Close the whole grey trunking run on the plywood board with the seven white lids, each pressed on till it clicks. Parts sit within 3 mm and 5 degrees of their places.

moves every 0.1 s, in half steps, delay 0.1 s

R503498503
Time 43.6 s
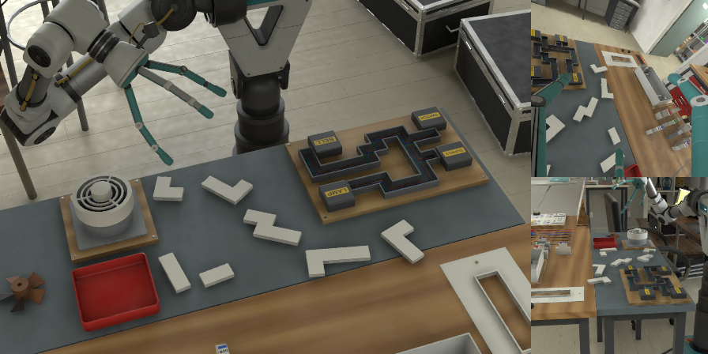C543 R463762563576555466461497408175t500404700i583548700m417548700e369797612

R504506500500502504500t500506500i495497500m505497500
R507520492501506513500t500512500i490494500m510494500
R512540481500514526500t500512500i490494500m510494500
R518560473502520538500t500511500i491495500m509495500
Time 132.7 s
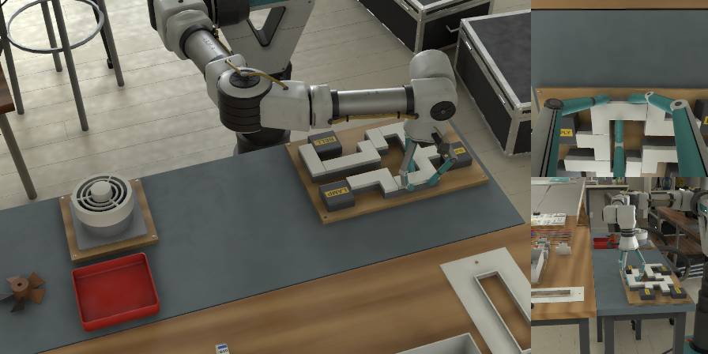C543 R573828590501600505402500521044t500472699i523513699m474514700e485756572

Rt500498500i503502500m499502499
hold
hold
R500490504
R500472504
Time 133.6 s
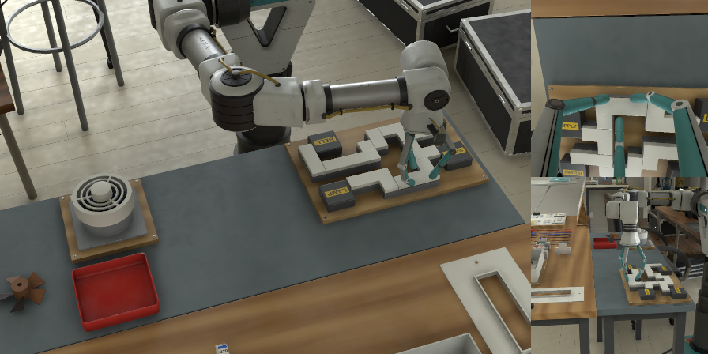C543 R574823591515599500403515521033t500477700i520511700m480511699e477754569

R497498529481502430500i499499500
R497506529482500428500t500508498i492496498m507496498
R500510528485500440500t500501500i499499500m501499500
R500514522m500500501
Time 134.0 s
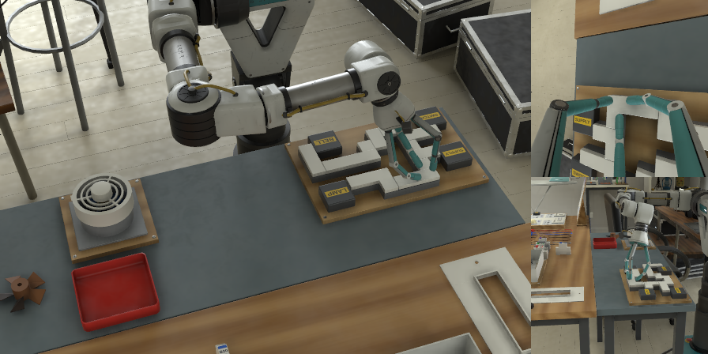C543 R576823594552585489417553518022t500482699i514508698m485509698e458759564

R503522514496498483500
R504538506
R501542503500500500500
Ri501505502
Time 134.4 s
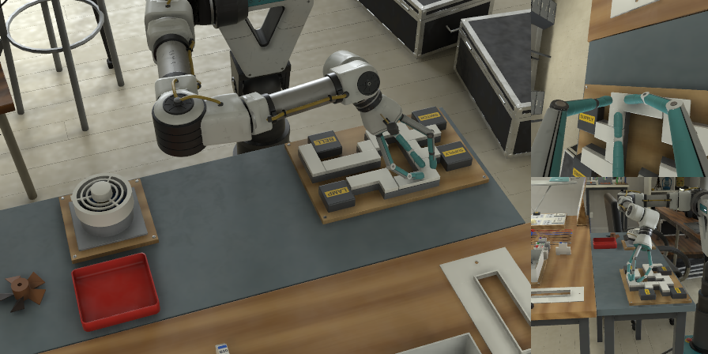C543 R577825595559580488422560516023t500480700i517504697m484505697e456762564

R504530500i502509503m497509503
Ri505512505m494512505
Ri506513505m493513505
Ri507515506m492515506
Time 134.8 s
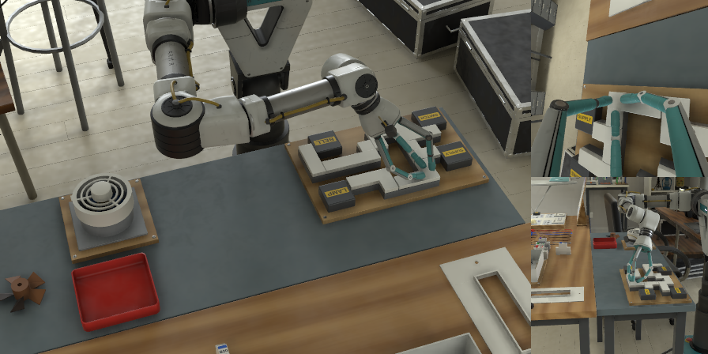C543 R576826595559579487422561516020t500480700i515499696m486500696e455763564

Ri508517506m491517506
R507530499i509519507m490519507e498508499
R504534500i509520507m489521507e498510499
R504536500i510522507m488522507e498512499
Ri511523507m488524507
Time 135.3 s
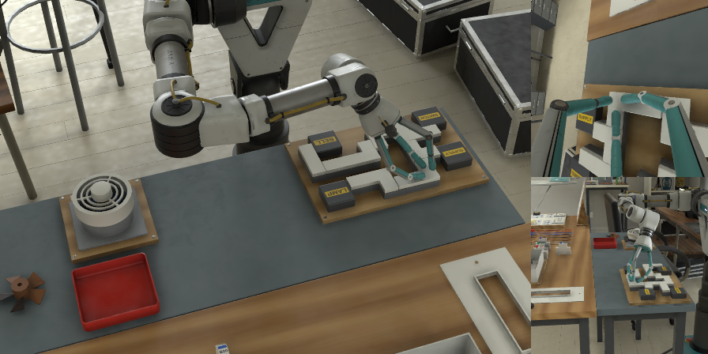C543 R576826595560579487423561516020t500480700i515500696m486501696e456763564

Ri512525507m486526508
Ri512527508m486528508
Ri513528507m485529508
Ri513530507m484531508
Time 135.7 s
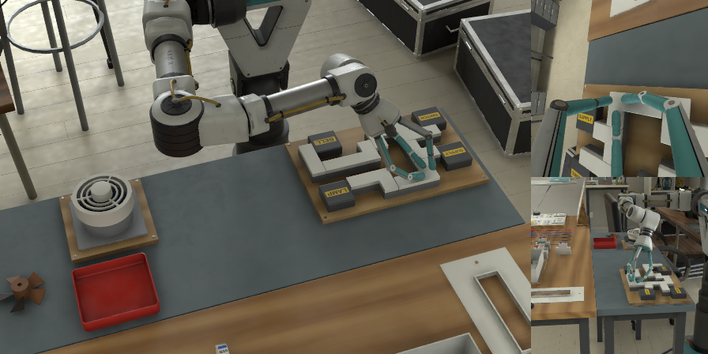C543 R577826595560579487423562516021t500480700i516502697m486502697e456763564

R505524498i513531507m483533507
R503496497i514533507m483534507
R499472502500502506500t500495500i518536505m478536506
R489452506495502507500t500490500i525537503m471536503
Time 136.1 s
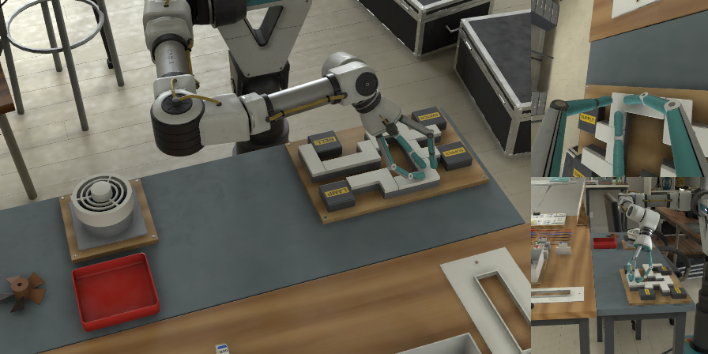C543 R578824595560579487422561516026t500480700i515511700m485511700e456761564

R480436513491502507500t500486500i531533499m466533499
R474420516488504508500t500484500i530524495m470528494e506424507
R476404516486506507500i512501497m493494498
R475400518486506507500i492481500m511479500
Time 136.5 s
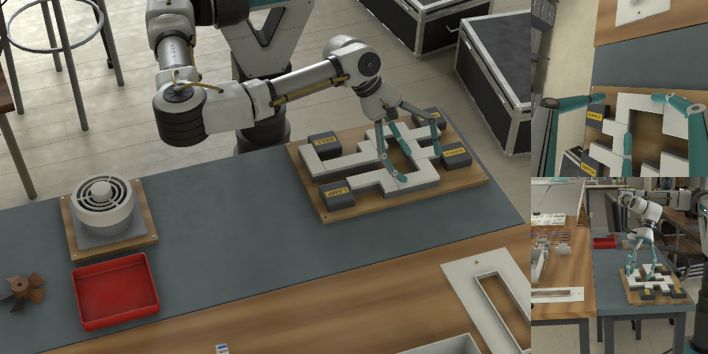C543 R575815596557580484421559515100t500464700i547547701m451548700e457754564

R480410518487504506500i485475501m515475501
R483426515490504504500i488482500m510485500
R487448510492502503500i495492499m504493499
R493470506495502502500
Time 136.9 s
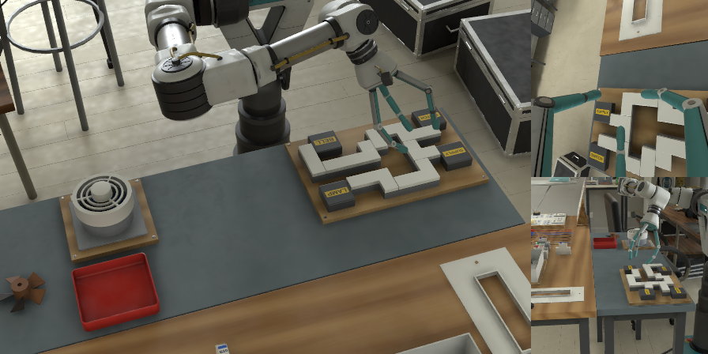C543 R571799598554581476419558513073t500459700i537523700m463522700e458739566

hold
Ri500499500
hold
hold
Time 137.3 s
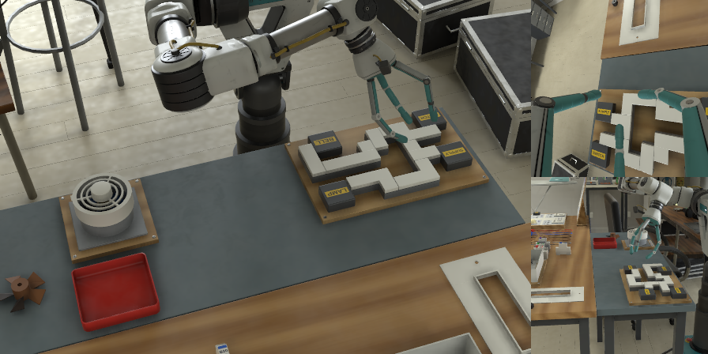C543 R570796598553581474419557512070t500459700i536521699m464521699e459738567

hold
hold
R503500503
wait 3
R501500503
hold
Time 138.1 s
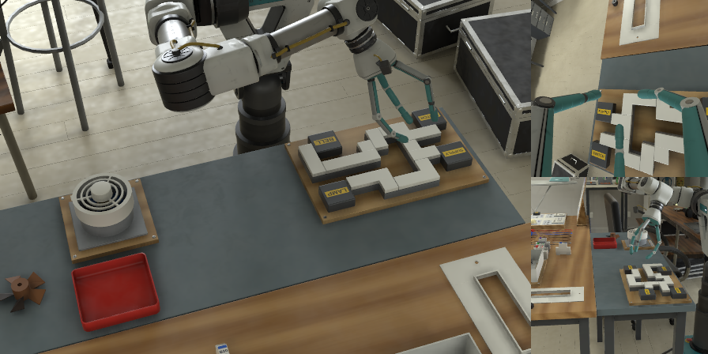C543 R570796598553581474419557512070t500459700i536521699m464521699e459738567

hold
hold
hold
hold
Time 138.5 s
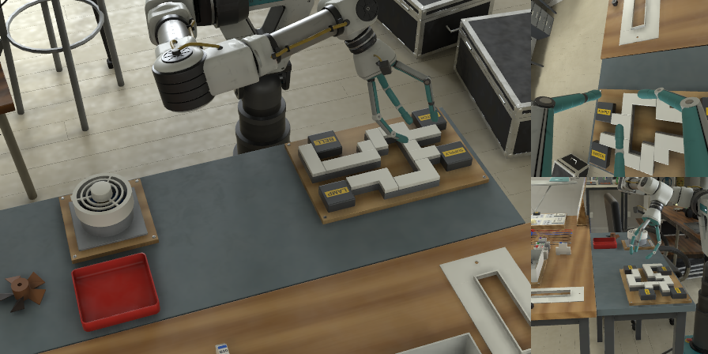C543 R570797598553581474419557512070t500459700i536521699m464521699e459738567

hold
hold
hold
hold
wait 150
done
